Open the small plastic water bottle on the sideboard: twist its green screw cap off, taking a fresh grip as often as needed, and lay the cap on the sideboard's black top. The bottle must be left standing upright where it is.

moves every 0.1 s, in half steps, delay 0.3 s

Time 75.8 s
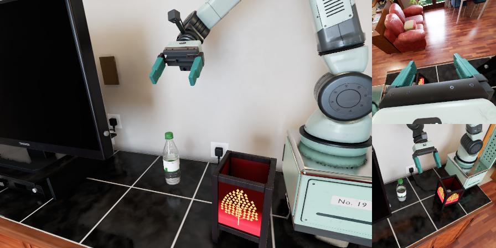C522 R487520368471556423406497533094e569447384

hold
R500504503502500499500
R493518513504504492500
R484542531509510483500
R475572553516516472500e448520505
R473596572525520464500e429528498
R471616589535526457500e417536492
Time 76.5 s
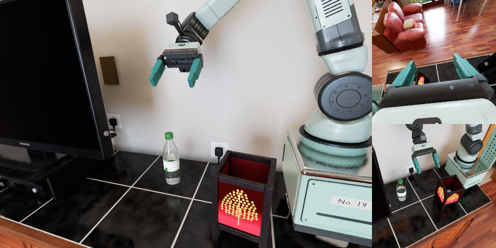C522 R485525371472561426407501536094e566448385

R474622602544530455500e414544484
R479620611552530456500e409550472
R481602612557528462500e415552460
R482576603556524471500e428550455
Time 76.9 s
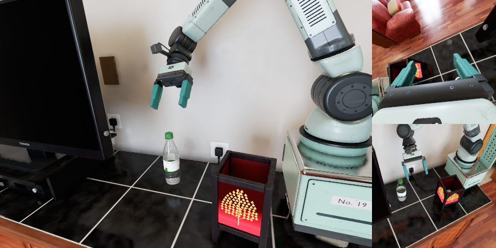C522 R480548389482583447418517554094e549456383

R482554593554520478500e440546453
R485528571543514486500e459536458
R489514547531508494500
R493504523516504498500
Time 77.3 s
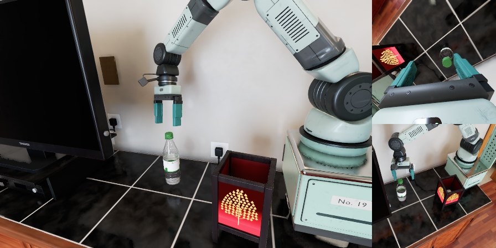C522 R476565411497599485433509573094e533467375

R499502508
hold
R500500500
hold
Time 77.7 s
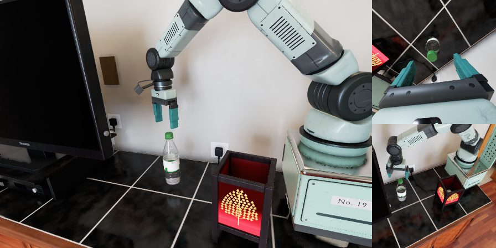C522 R474567417500600500436500577094e529470371

R502504496500500500462
R507510492
R507520492
R503532495
R502536499
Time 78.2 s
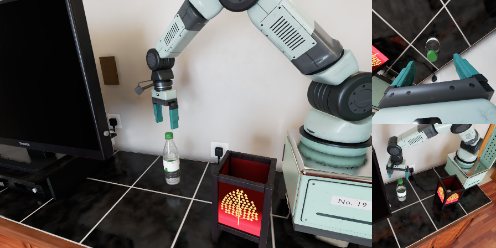C522 R475568416500600500436500577086e530470371

R502534499
R500528500500500500491
R500518500
R500508500
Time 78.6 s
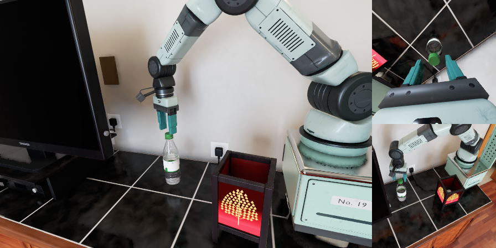C522 R475575416500600500436500577056e527472371

hold
hold
R500500500500500500460
R500500500500500500460
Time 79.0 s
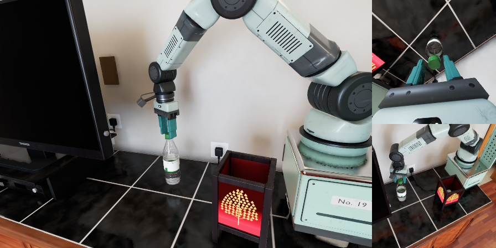C522 R475577416500600500436500577047e526473371

R500500500500500500467
hold
hold
hold
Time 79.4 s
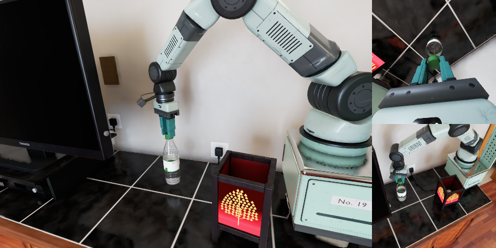C522 R475577416500600500436500577030e526473371

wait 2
R501506502
R503512500
R503518498
R505524496500498497500
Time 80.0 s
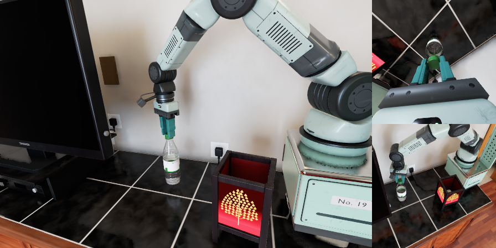C522 R475577416500600500436500577030e526473371

R506530498500488497500
R508536497500474497500
R508538497500458497500
R500500500500502500500
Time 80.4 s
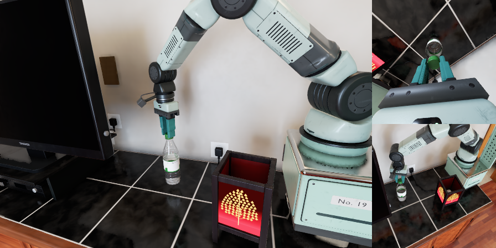C522 R475577416500600500435500576030e526473372

hold
hold
hold
hold
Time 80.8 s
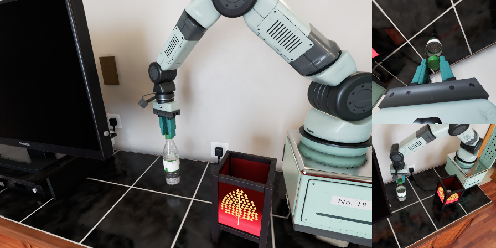C522 R475577416500600500430500571030e527473372

R502506499
R503510498499500498500
R504516499
R506522498500498497500
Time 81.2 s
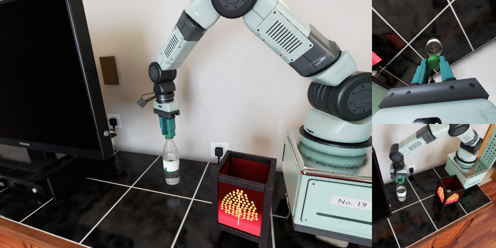C522 R475577416500600500431500572030e527473372

R508530497499488496500
R509538495499470496500
R509540495498438497500
R500500500500504500500
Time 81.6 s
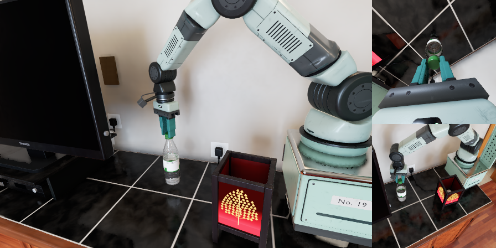C522 R475577416500600500430500571030e527473372

hold
hold
hold
hold
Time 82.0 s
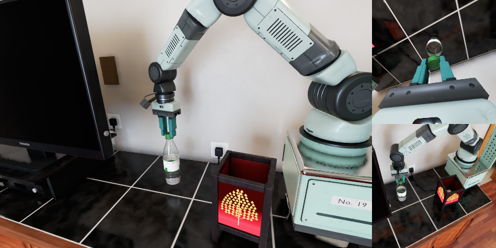C522 R475577416500600500425500566030e527473372

R500506500
R502510499
R503514500
R504518499499498498500
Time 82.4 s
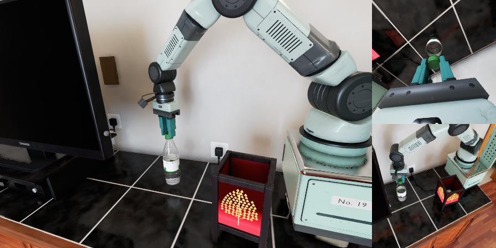C522 R475577416500600500426500567030e527473373

R504522499500496497500
R506524498500490497500
R506524498499480498500
R504524499499468498500
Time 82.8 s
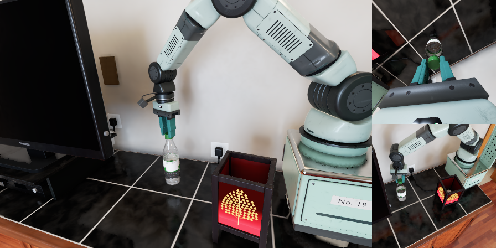C522 R475577416500600500425500566030e527473373

R504522499500454497500
R504522499499446498500
R504522499500464500500
hold
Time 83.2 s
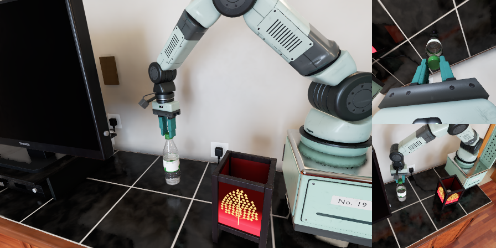C522 R475577416500600500415501553030e528472375

R504522499500496497500
hold
hold
R503518500500474500500
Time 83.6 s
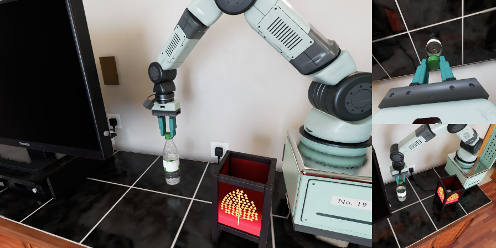C522 R475577416500600500406500535030e528471376

R503514500500446500500
R503514500500422500500
R502514499500406500500
R502514499500396500500
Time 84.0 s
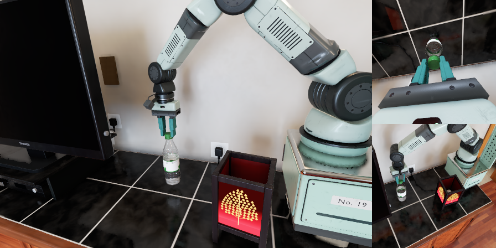C522 R475577416500600500404500528030e529471377

R501514502500394500500
R501514502500394500500
R500514500500394500500
R502514499500396500500
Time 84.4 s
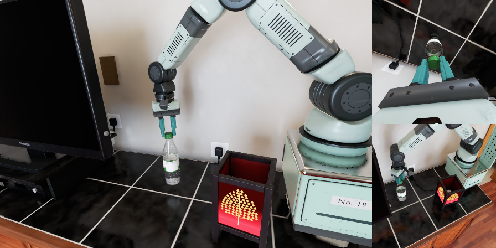C522 R476577416500600500410500456030e532469384

R502514499500394500500
R502514499500394500500
R500514500499394498500
R500514500499394498500
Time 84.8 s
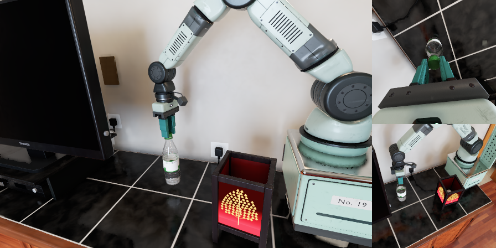C522 R476577416501600500466500406030e534468391

R502514499498394501500
R502514499498396501500
R500514497500394500500
R500514497499396498500
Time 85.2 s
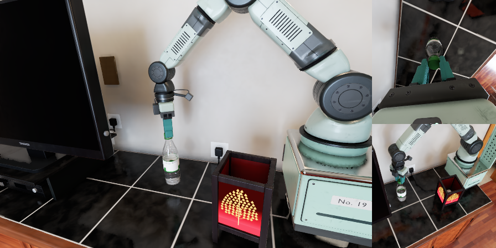C522 R475577416501600500540500408030e537468397

R500514497499394498500
R502514499497396500500
R503514498497396500500
R503514498497394500500
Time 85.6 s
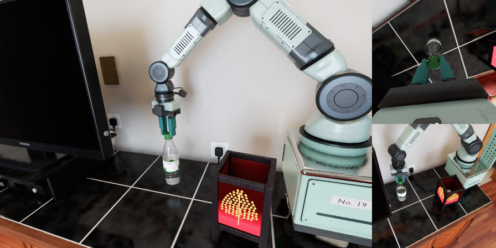C522 R475577416501600500592499462030e539469404

R502514496500394500500
R502512499500404500500
R502510499499418498500
R500504500499440498500
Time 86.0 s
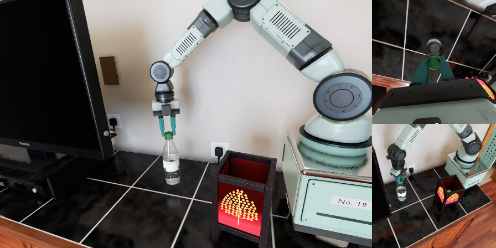C522 R475577416500600500593500536030e542471411

R500494500500462500500
R500482500500476500500
R500470500500486500500
R500466500500494500500
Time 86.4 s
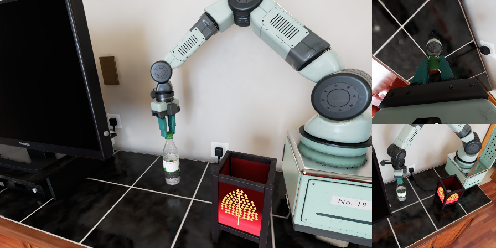C522 R475577416501600500563500578030e543473415

R500468500
R500480503
hold
R500500500
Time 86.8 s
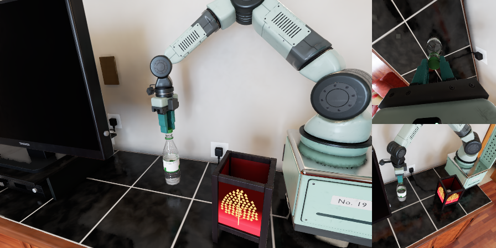C522 R475571416500600500556500583030e545470414

hold
R499500496
R498498478
R498496456
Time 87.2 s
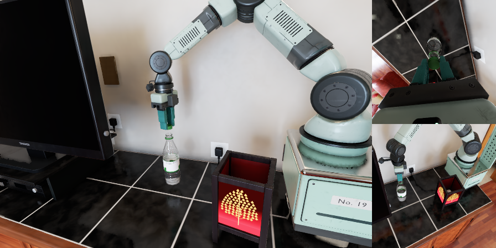C522 R475569416501600500556500583030e546470414

R496498424
R496506398
R496520388500498500500
R495534394
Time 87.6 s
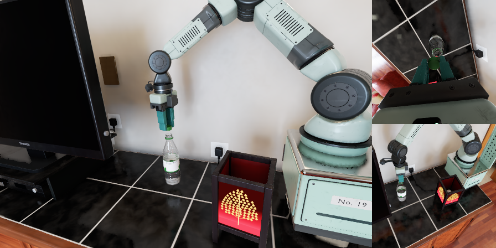C522 R475569409500600500556500583030e545468410

R497554400
R497570416e452524456
R497588428e446536461
R498598443
